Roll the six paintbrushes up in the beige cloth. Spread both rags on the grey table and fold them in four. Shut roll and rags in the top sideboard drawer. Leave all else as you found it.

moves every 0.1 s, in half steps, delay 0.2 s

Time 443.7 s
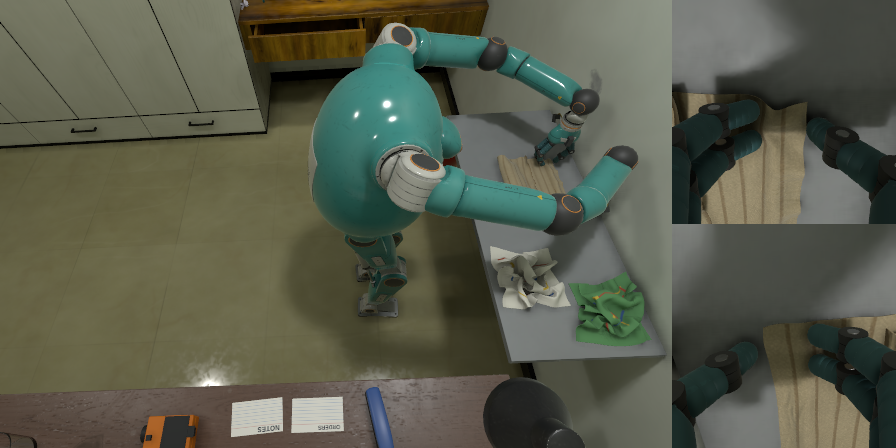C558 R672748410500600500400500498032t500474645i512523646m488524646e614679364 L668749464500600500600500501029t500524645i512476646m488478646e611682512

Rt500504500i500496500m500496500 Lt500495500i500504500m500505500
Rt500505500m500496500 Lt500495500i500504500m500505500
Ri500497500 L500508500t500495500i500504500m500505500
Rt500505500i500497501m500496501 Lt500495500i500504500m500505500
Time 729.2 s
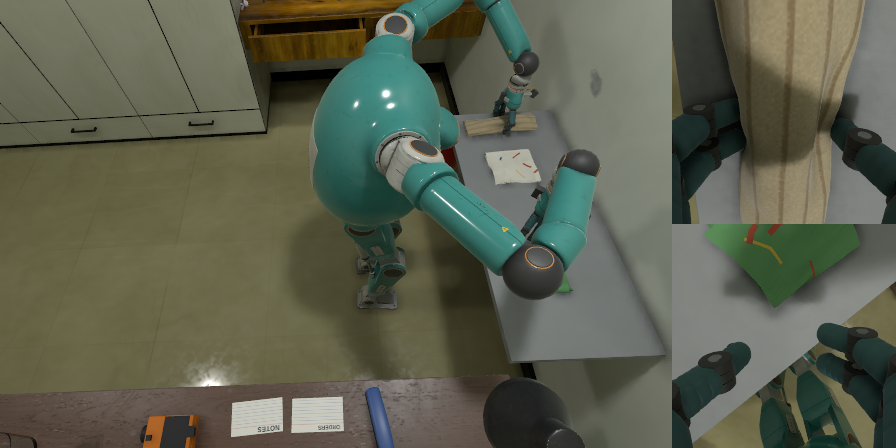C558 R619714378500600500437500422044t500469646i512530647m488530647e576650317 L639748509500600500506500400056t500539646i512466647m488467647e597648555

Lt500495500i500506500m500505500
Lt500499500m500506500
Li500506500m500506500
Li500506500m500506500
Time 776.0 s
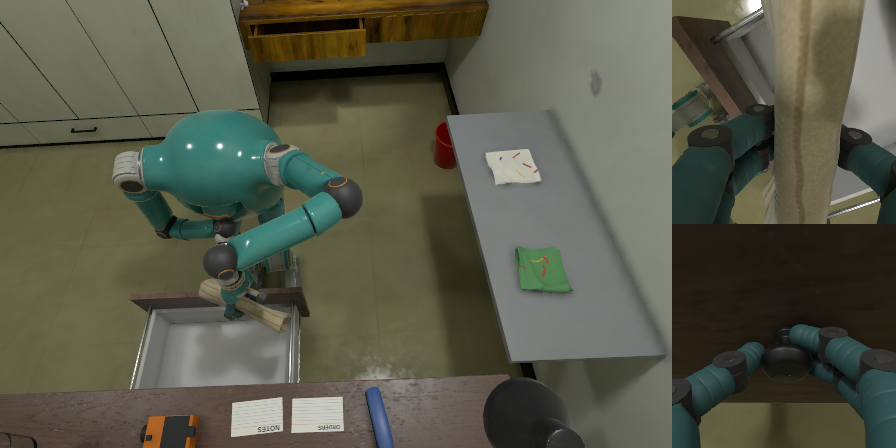C558 R397794364507537407400500493020t500479644i512512646m488522646e326799439 L432733336500600500453500412014t500532645i512502646m488500646e496675376

L482510488500478500500
R501500510 L482510488500478500500
L480510489500480500500
L480510491500480500500
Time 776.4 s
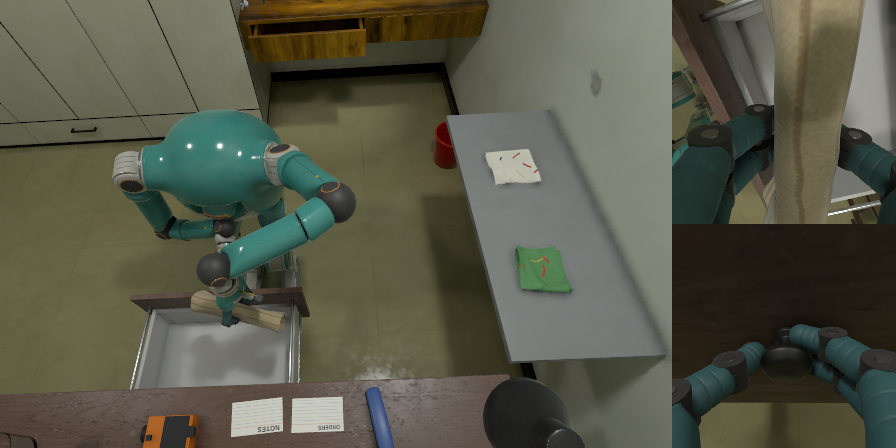C558 R397794364507537407400500493020t500479644i512512646m488522646e326799438 L428736333500600500469500405014t500532645i512502646m488500646e492675373

L484510490500480500500
L484510490500482500500e483496492
L484510490500482500500e481496493
L482508490498482500500
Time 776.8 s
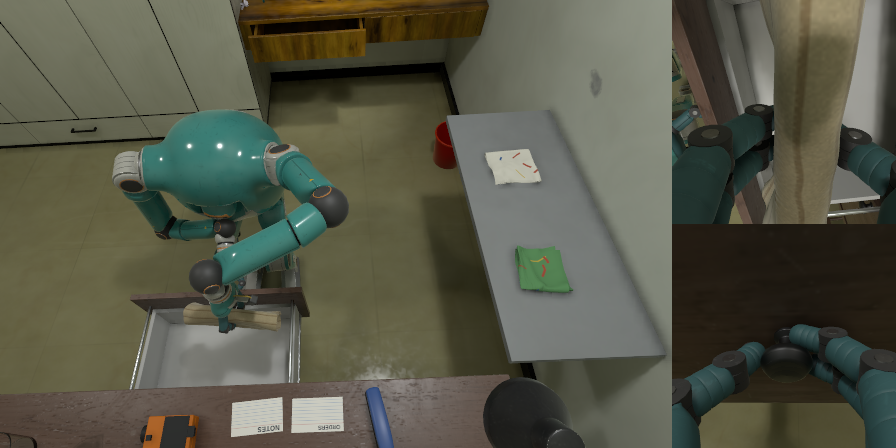C558 R397794364507537407400500493020t500479644i512512646m488522646e326799438 L424739330500600500484500401014t500532645i512502646m488500646e487676371

L485510492500482500500
R501500508 L487506492500484502500
L491504495
hold
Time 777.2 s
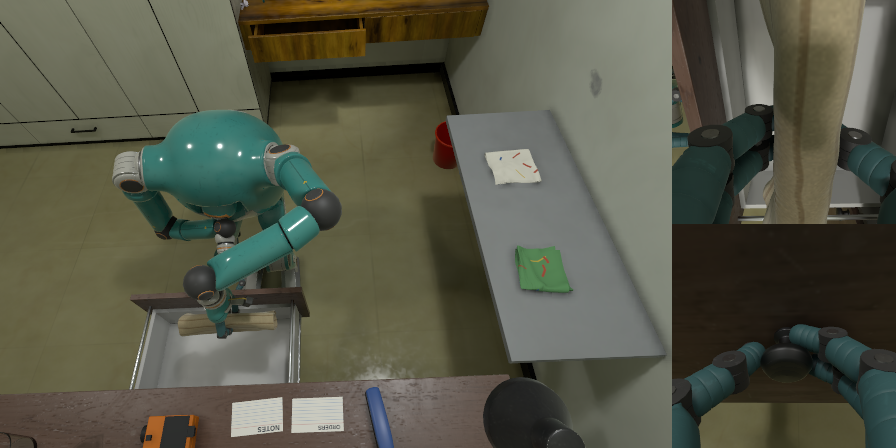C558 R397794364506537407400500493020t500479644i512512646m488522646e326799438 L421741328500600500498500400014t500532645i512502646m488500646e483676369

hold
hold
hold
hold
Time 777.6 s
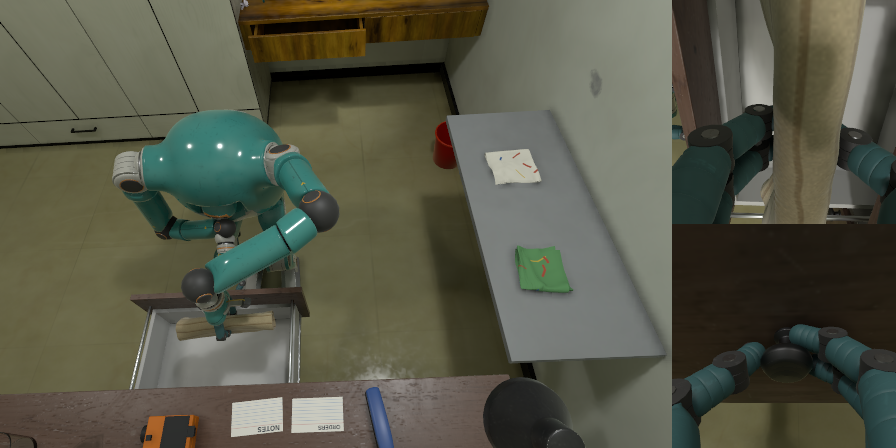C558 R397794364507537407400500493020t500479644i512512646m488522646e326799438 L420742327500600500501500400014t500532645i512502646m488500646e483676368

L500498502
hold
L500498502
L500498502500498498500
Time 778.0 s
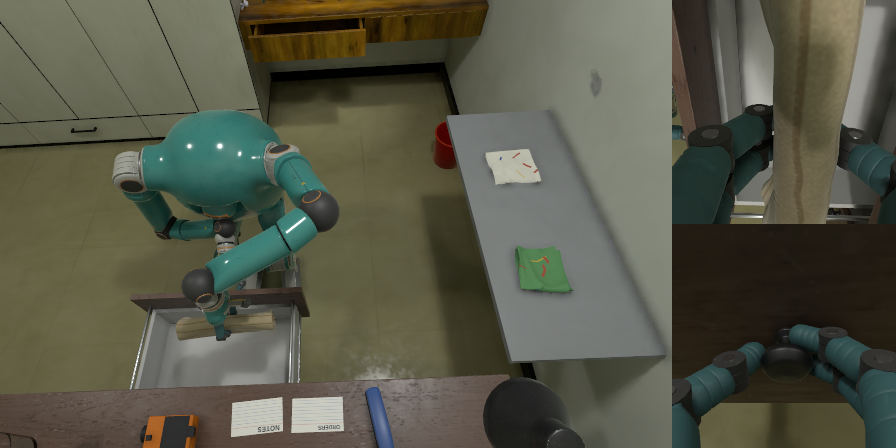C558 R397794364507537407400500493020t500479644i512512646m488522646e326799438 L420742327500600500501500400014t500532645i512502646m488500646e483676368

hold
L500498502500500500500
hold
hold
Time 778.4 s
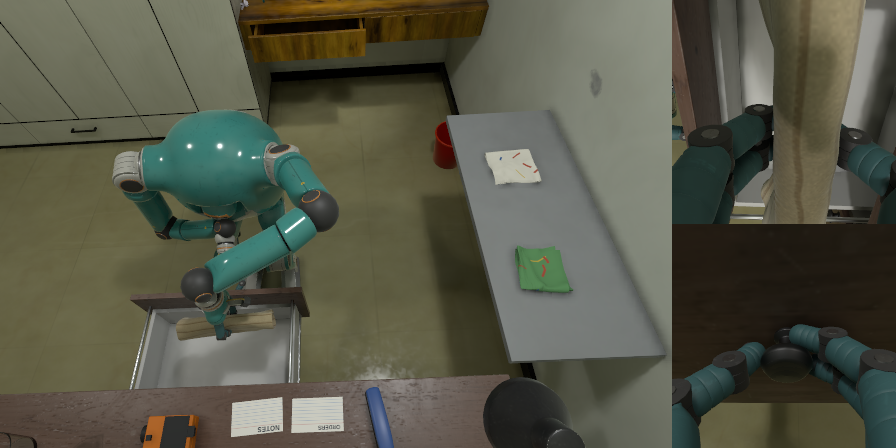C558 R397794364507537407400500493020t500479644i512512646m488522646e326799438 L420742327500600500502500400014t500532645i512502646m488500646e482676368

hold
L500500500
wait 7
L496508499
L491520495498500500500
L489526493
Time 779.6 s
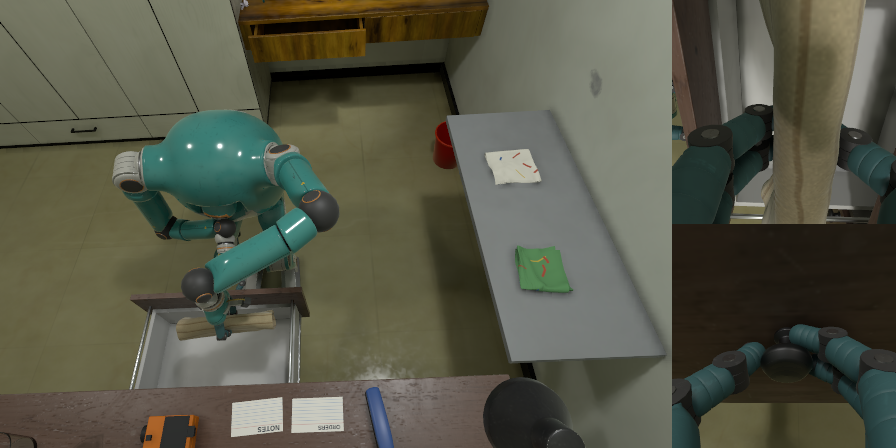C558 R397794364507537407400500493020t500479644i512512646m488522646e326799438 L420742327500600500502500400014t500532645i512502646m488500646e483676368

L491526495498500500500
L489528493496500501500
L489530493
L489530493
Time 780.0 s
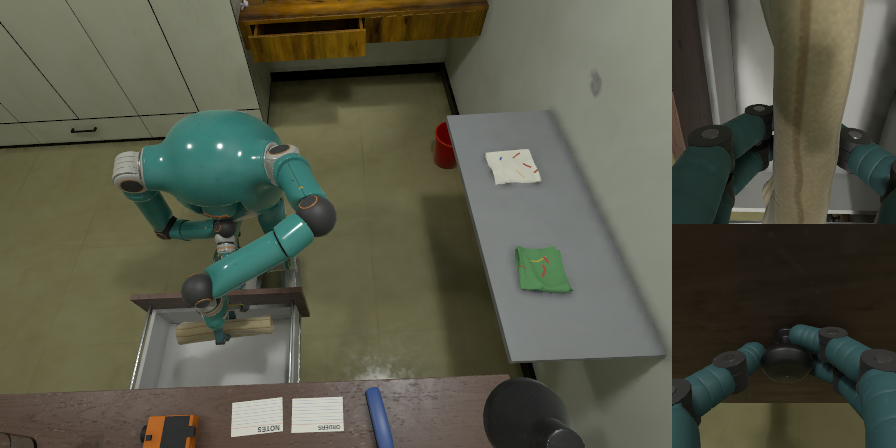C558 R397794364507537407400500493020t500479644i512512646m488522646e326799438 L418748326500600499502499400014t500532645i512502646m488500646e481678366

L489530493498500500500
L487530492496500501500
L487532492
L489534493496498499500
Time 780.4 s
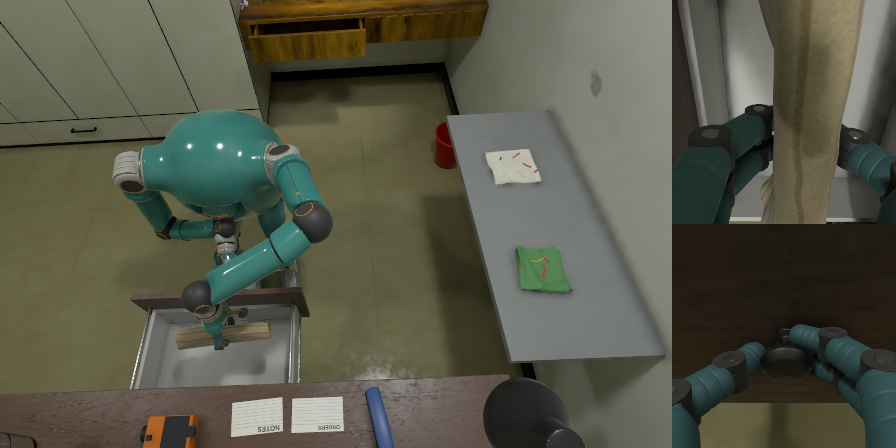C558 R397794364507537407400500493020t500479644i512512646m488522646e326799438 L415755324500600497502497400014t500532645i512502646m488500646e479681364

L489534492e485508492
L491534493498500500500e487510492
L491536493496500501500
L493536491
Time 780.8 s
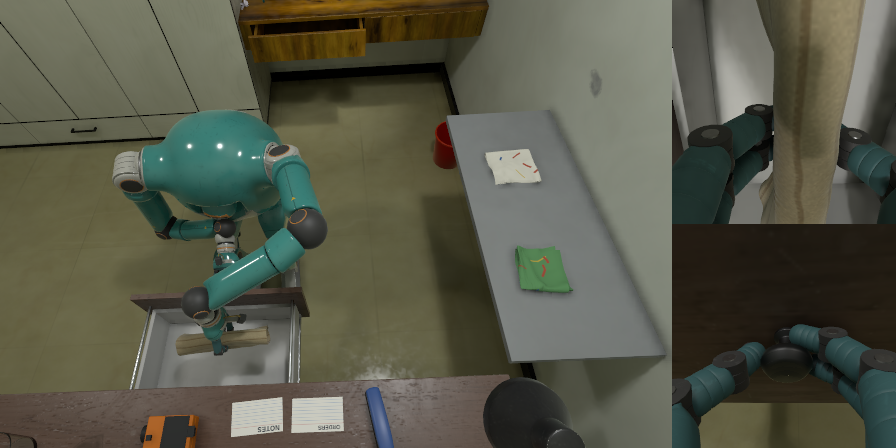C558 R397794364506537407400500493020t500479644i512512646m488522646e326799438 L412762322501600495502495400014t500532645i512502646m488500646e475684362

L493536493498500500500
L495536493498500500500
L495536493496500501500
L493536493
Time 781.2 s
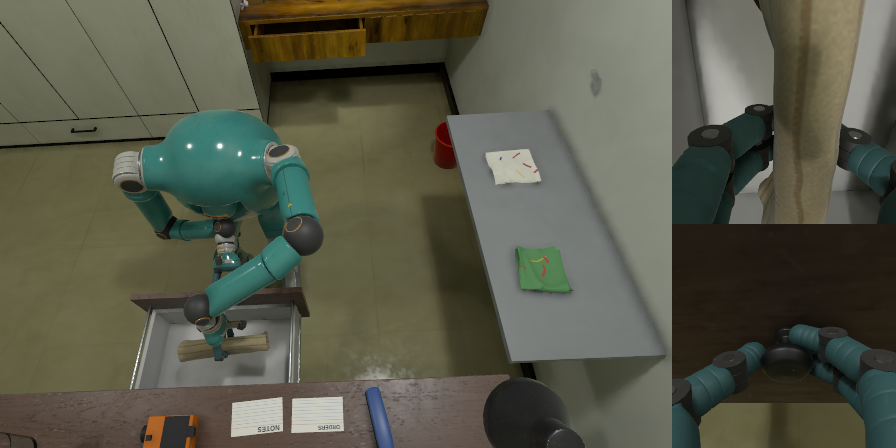C558 R397794364507537407400500493020t500479644i512512646m488522646e326799438 L411771320500600493502493400014t500532645i512502646m488500646e473688360

L493534493498500500500
L495534493496500501500
L495532493
L495532493498500500500
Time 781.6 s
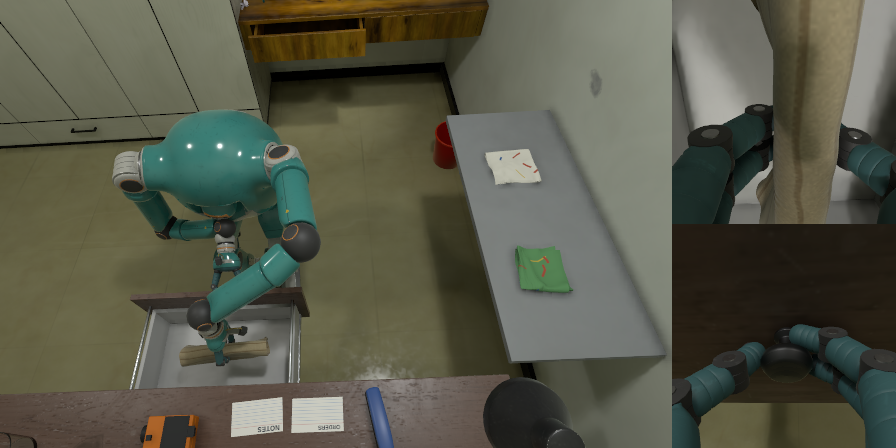C558 R397794364507537407400500493020t500479644i512512646m488522646e326799438 L410779318500600491502491400014t500532645i512502646m488500646e471692358

L495532493498500500500
L495528495
L493528495496500501500
L495526495
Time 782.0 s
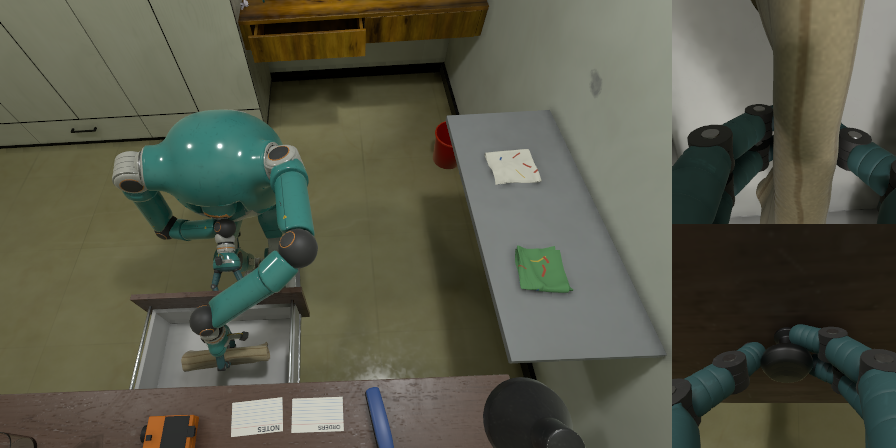C558 R397794364507537407400500493020t500479644i512512646m488522646e326799438 L409786316500599489502489401014t500532645i512502646m488500646e469697356

L497522494
L498514498
hold
hold
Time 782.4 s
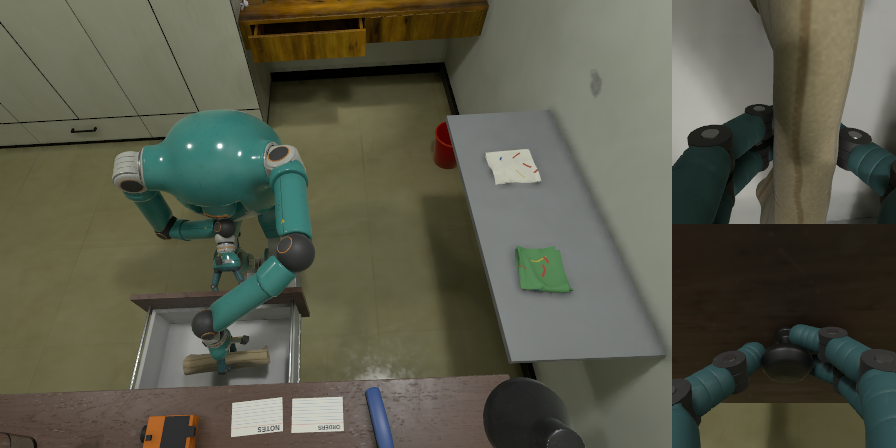C558 R397794364507537407400500493020t500479644i512512646m488522646e326799438 L408792315500599488502488401014t500532645i512502646m488500646e467700355

hold
L500498500
hold
hold
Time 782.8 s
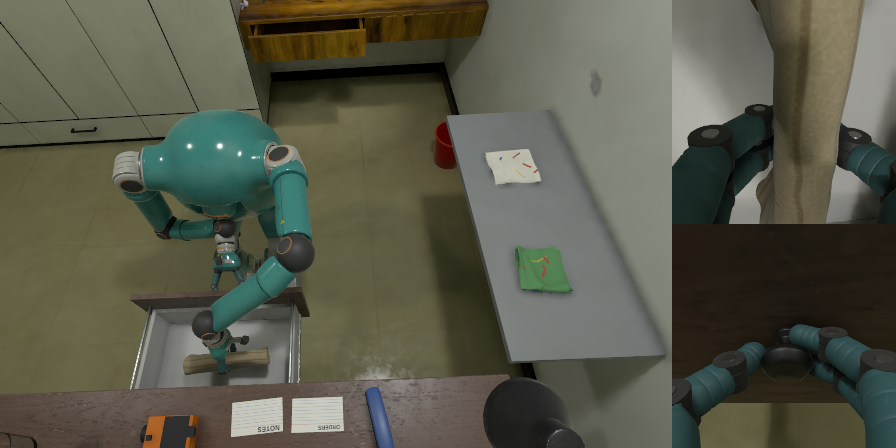C558 R397794364507537407400500493020t500479644i512512646m488522646e326799438 L408792315500599488502488401014t500532645i512502646m488500646e467701355

hold
hold
L499504494498500500500
L498510488496500499500e488500498
L498514486496500499500
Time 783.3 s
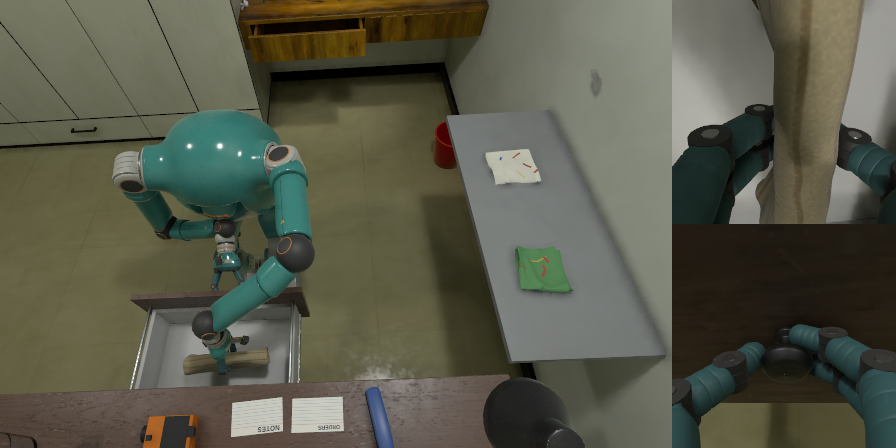C558 R397794364507537407400500493020t500479644i512512646m488522646e326799438 L408792315500599488502488401013t500532645i512502646m488500646e467701355

L498514486496500501500
L498516486496500501500
L497516482494500501500
L497516482494498501500
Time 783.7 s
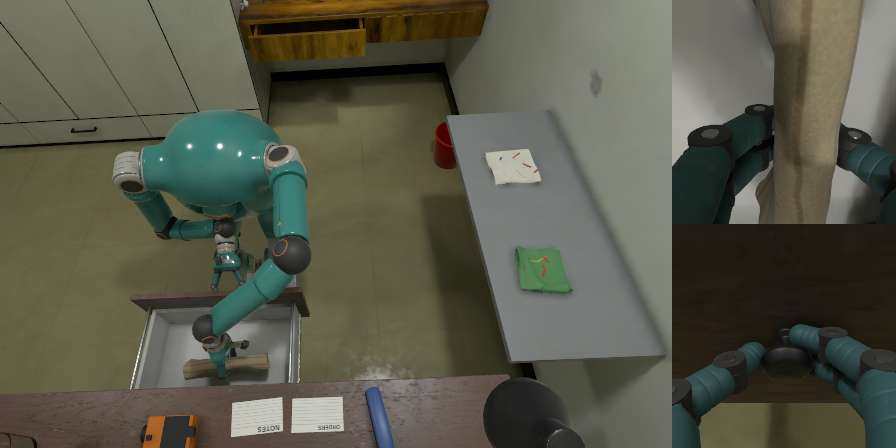C558 R397794364507537407400500493020t500479644i512512646m488522646e326799438 L407795312500599485502485401013t500532645i512502646m488500646e465702355

L499516482494498499500
L499514482494500499500
L497514480
L499512478494500501500
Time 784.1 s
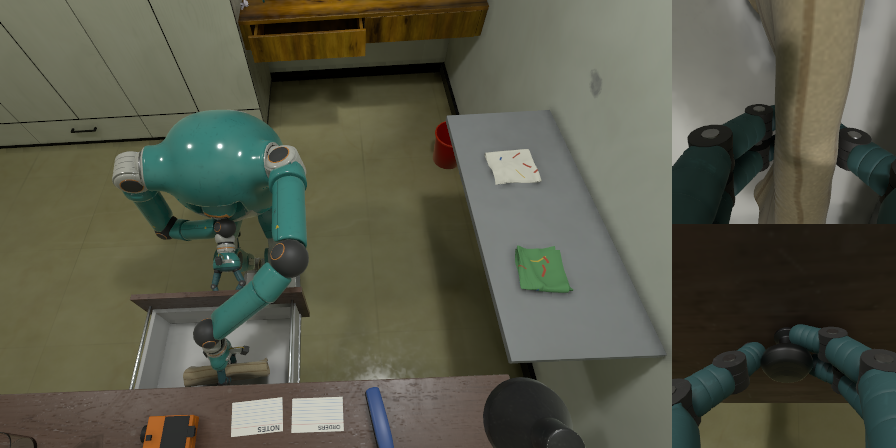C558 R397794364506537407400500493020t500479644i512512646m488522646e326799438 L407799308501598481502481402013t500532645i512502646m488501646e462705354

L499512478494500501500
L499510480494500501500
L497508482494500501500
L499508482494500499500
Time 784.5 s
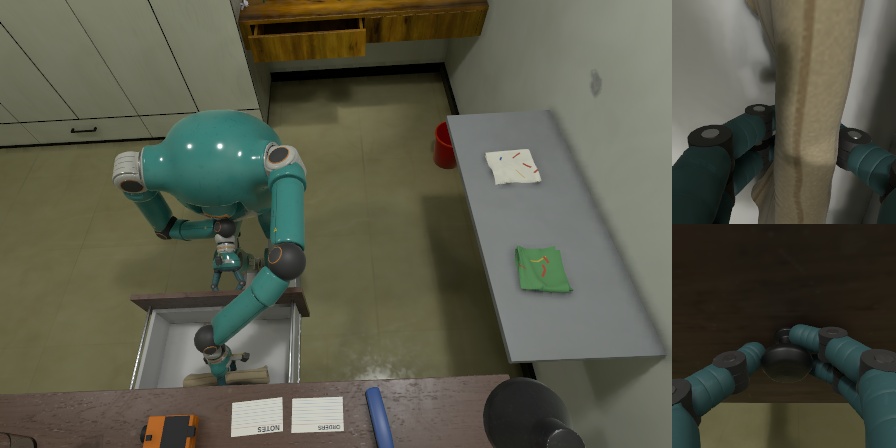C558 R397794364507537407400500493020t500479644i512512646m488522646e326799438 L407802303500597477502477403013t500532645i512502646m488501646e461708354

L500506484
L499504492498500500500
hold
hold
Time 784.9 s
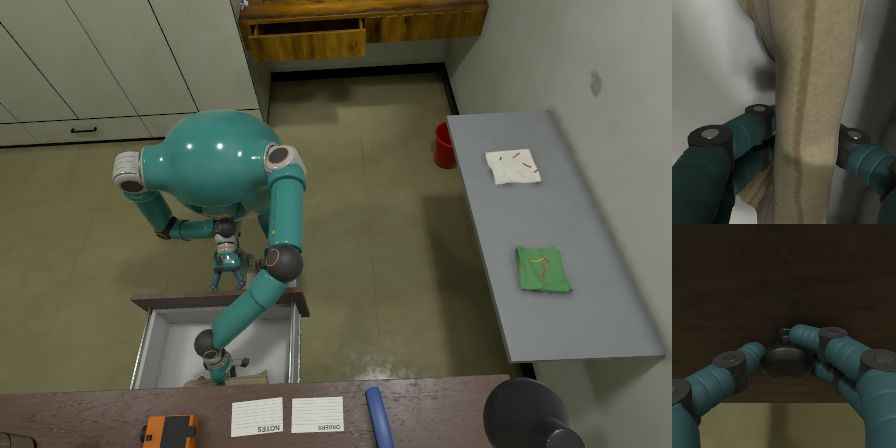C558 R397794364507537407400500493020t500479644i512512646m488522646e326799438 L406804299501597474502474403013t500532645i512502646m488501646e459710353

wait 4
L500500502
L501504504
L499506504502500500500
Rt500525488i500482490m500477490 L499508504
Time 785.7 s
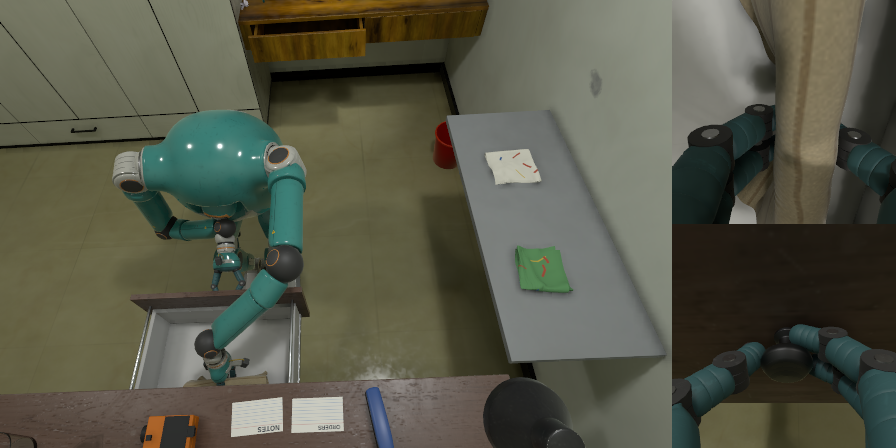C558 R397794364507537407400500493020t500479644i512512646m488522646e326799438 L406804299500597474502474403013t500532645i512502646m488501646e459710353

L499506506
L501506506
L501506506502500500500
L501508508504500501500
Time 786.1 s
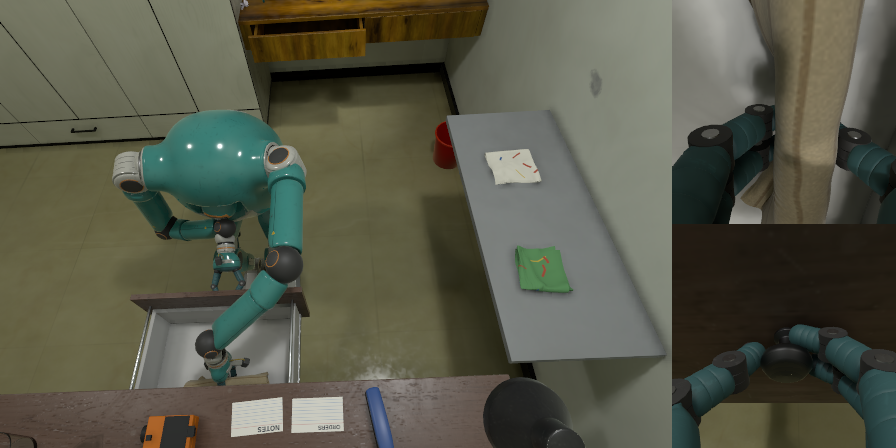C558 R397794364507537407400500493020t500479644i512512646m488522646e326799438 L406806300500597475502475403013t500532645i512502646m488501646e458712353

L499506508504500501500
L499506508
L499504510504500499500
L501504510
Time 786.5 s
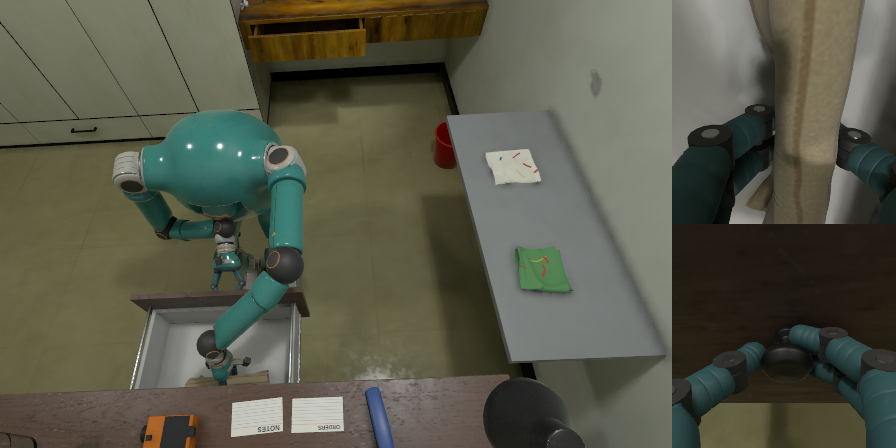C558 R397794364507537407400500493020t500479644i512512646m488522646e326799438 L406807301500597477502477403013t500532645i512502646m488501646e459713353

L501504510504500499500
L499506510
L499506508504500501500
L499504508
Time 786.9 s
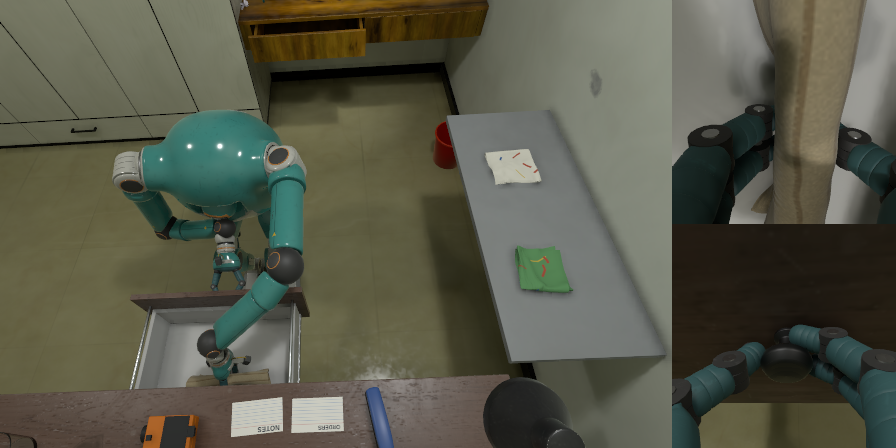C558 R397794364507537407400500493020t500479644i512512646m488522646e326799438 L406809303500598480502480402013t500532645i512502646m488501646e459713353

L501502508502500500500
L501504508504500499500
L501504508
L499504508502500500500
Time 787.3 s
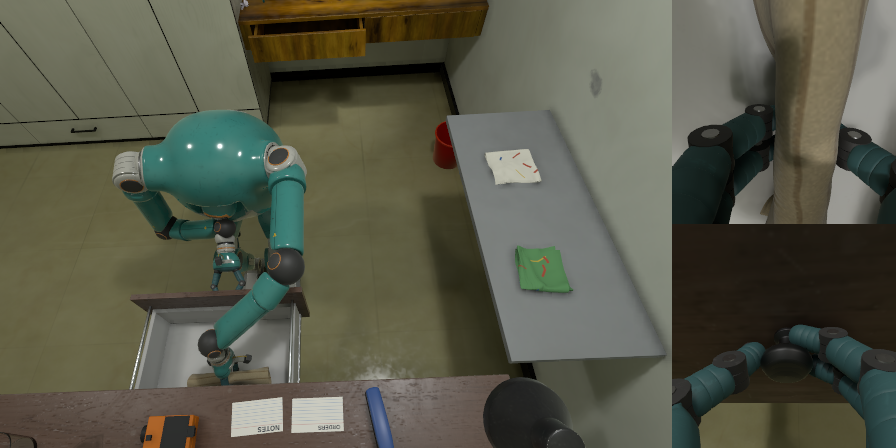C558 R397794364507537407400500493020t500479644i512512646m488522646e326799438 L406810305500598482502482402013t500532645i512502646m488501646e459714353

hold
hold
hold
hold
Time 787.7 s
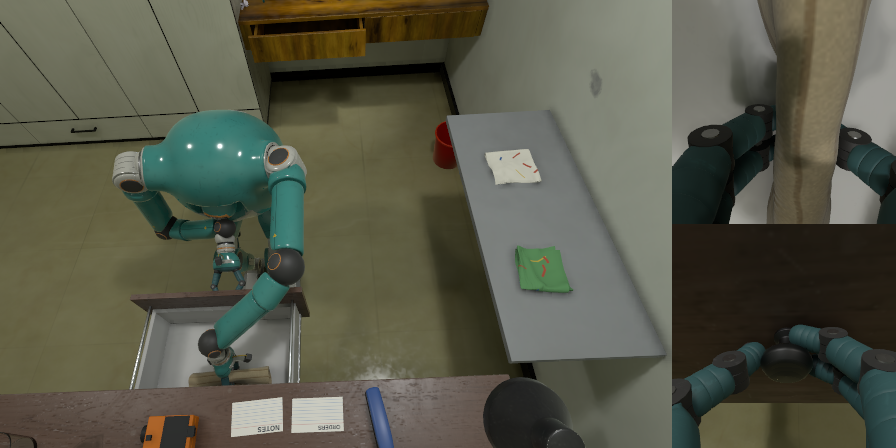C558 R397794364507537407400500493020t500479644i512512646m488522646e326799438 L406810306500599484502484401013t500532645i512502646m488501646e459715353

Lt500494499i500501499m500503499
Lt500504501i500480503m500481503
Lt500516501i500460503m500464503
Lt500520501i500457502m500459501
Ri500483492m500477491 Lt500519500m500463498
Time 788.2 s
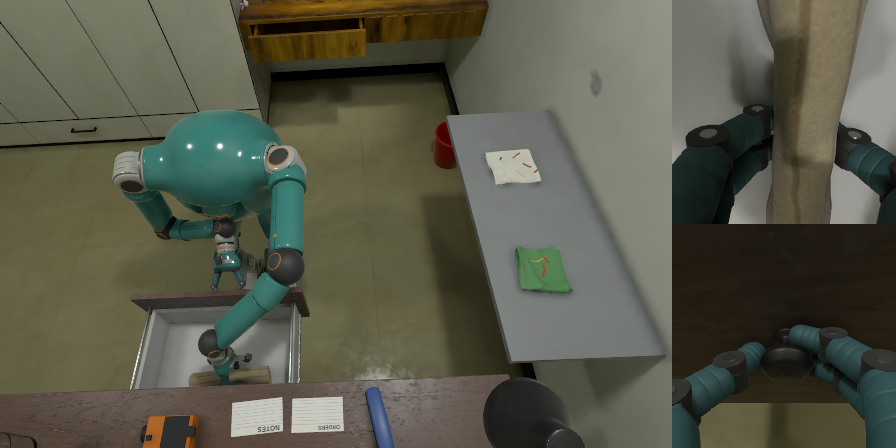C558 R397794364507537407400500493020t500479644i512512646m488522646e326799438 L406811306500599484502484401016t500531645i512498646m488497647e459715353

Lt500509499i500477497
Lt500502500i500482497
Lt500499500i500484497
Li500489497
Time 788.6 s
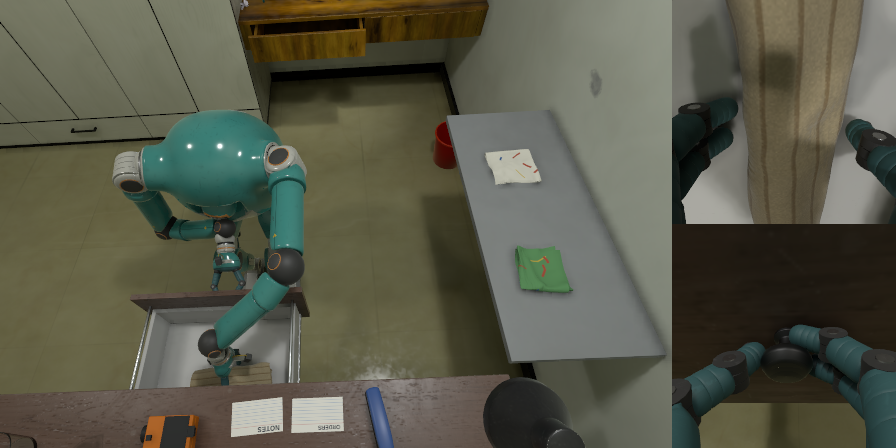C558 R397794364507537407400500493020t500479644i512512646m488522646e326799438 L406810306500599484502484401080t500553646i512458648m488453648e459715353

Li500493498
Li500502501
Li500506502
hold
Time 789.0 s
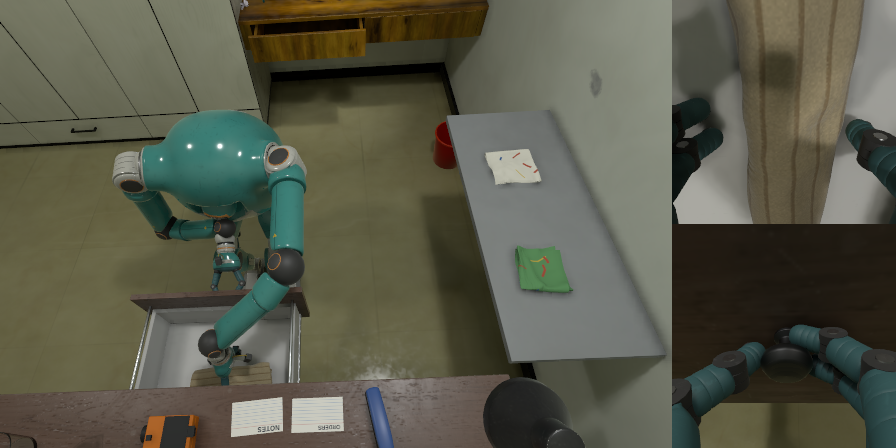C558 R397794364507537407400500493020t500479644i512512646m488522646e326799438 L406811306500599484502484401088t500551646i512443645m488450647e459715353

Li500505501
Lm500500499
Li500504501m500501500
Li500504501
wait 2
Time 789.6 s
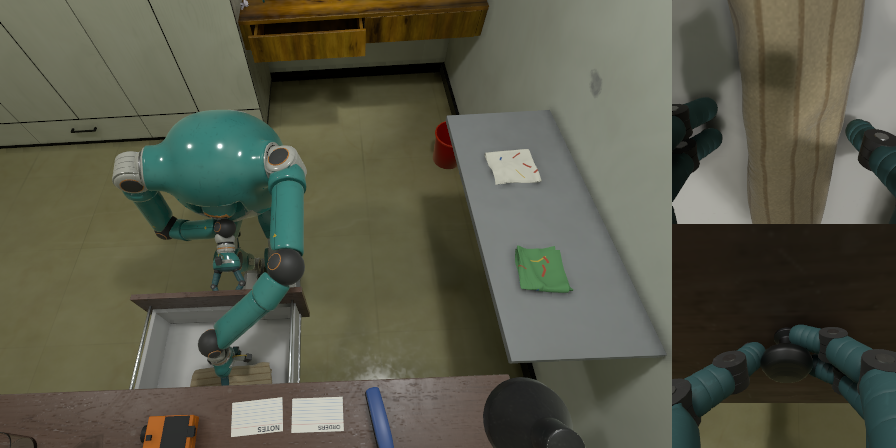C558 R397794364507537407400500493020t500479644i512512646m488522646e326799438 L406811307500599484502484401086t500552646i512448647m488449647e459715353

Li500503500
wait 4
Li500501500
hold
Li500500501
Li500499500
hold
hold
hold
Li500499500
hold
hold
L500494500i500498500
L500488500
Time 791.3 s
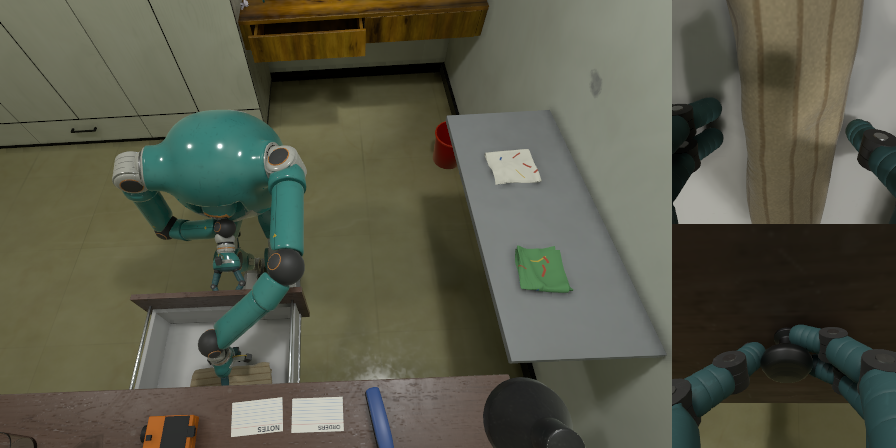C558 R397794364507537407400500493020t500479644i512512646m488522646e326799438 L406811306500599484502484401084t500552646i512451647m488450647e459715353

L500482500i500499500
L500480500
L500478500
L500478502
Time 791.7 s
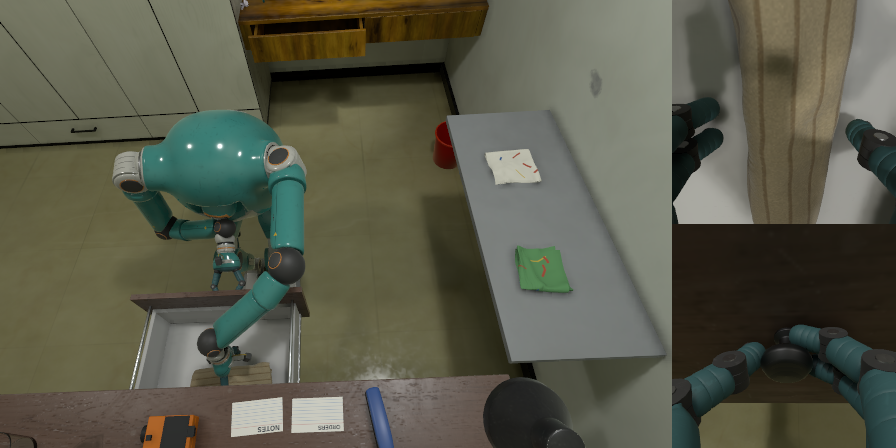C558 R397794364507537407400500493020t500479644i512512646m488522646e326799438 L406808306500599484502484401085t500552646i512449647m488450647e459713353

L499480504
L499480504
L501478504
L501478504
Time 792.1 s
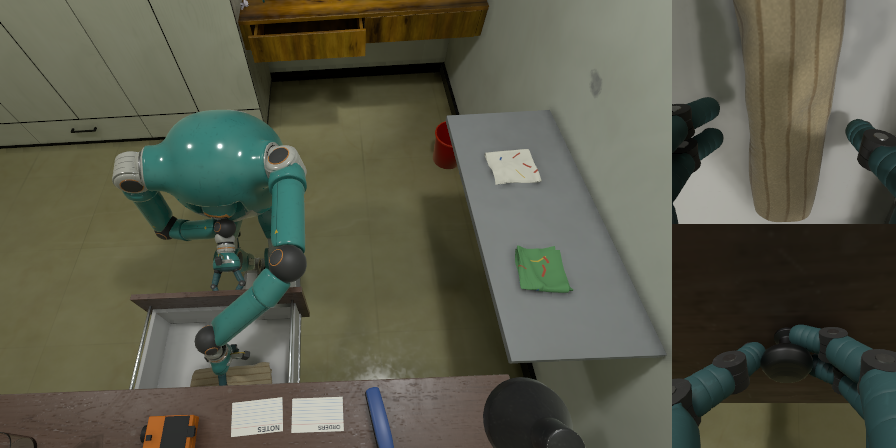C558 R397794364507537407400500493020t500479644i512512646m488522646e326799438 L406804307500599484502484401085t500552646i512449647m488450647e461710353

L501482506
L501482506
L501482504e500482502
L499484504
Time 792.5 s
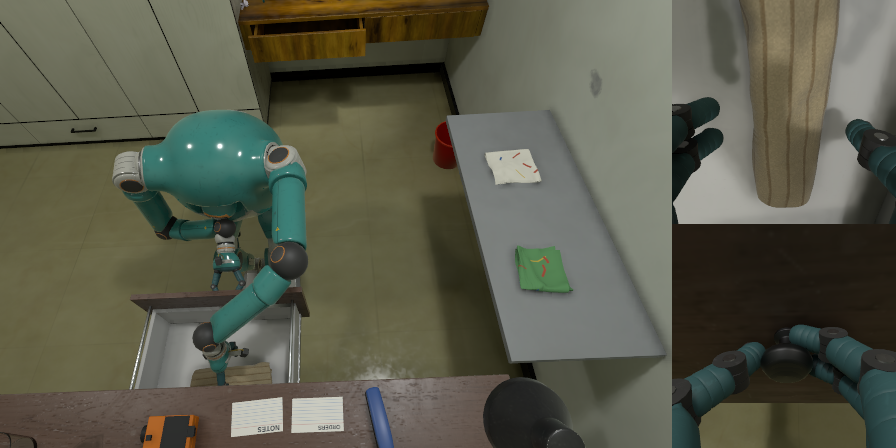C558 R397794364507537407400500493020t500479644i512512646m488522646e326799438 L406799308500599484502484401085t500552646i512449647m488450647e462707354

hold
hold
hold
L506486511500502500500t500492500i500508500m500508500
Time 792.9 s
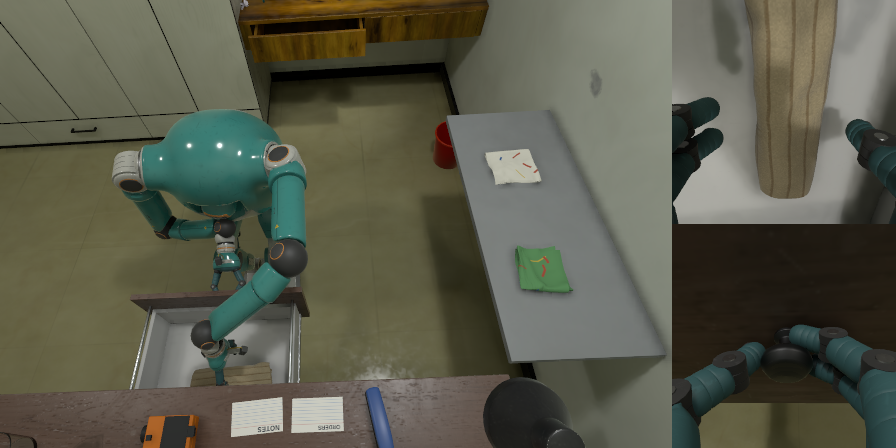C558 R397794364507537407400500493020t500479644i512512646m488522646e326799438 L406797308500599484502484401085t500552646i512449647m488450647e462705354

L509474523502502500500t500488500i500512500m500512500
L508468531504500499500i500512500m500512500
L509468533504500501500t500493500i500505500m500505500
L510466531504500501500i500505500m500505500
